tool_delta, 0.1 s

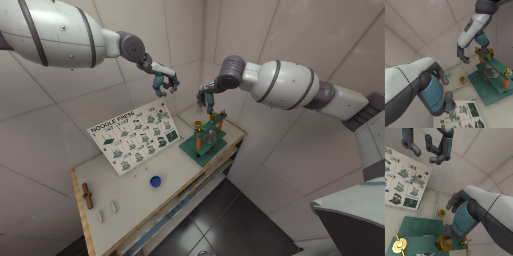R 70 410 546, 0 100 -1, -39 1 92, 48, tips 18 29 152, 34 98 154, 9 98 154. L -121 344 569, -1 100 0, -69 -1 -72, 11, tips 24 -36 133, 26 -81 135, 9 -55 93. Base. Head -15 46. Camera 1539, 0 72 70, 100 0 0

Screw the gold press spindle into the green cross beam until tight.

R497498501500500500513t498486501i500501501m500500500 L501500500500500500499t500500500i500500500m500500500 B500500500
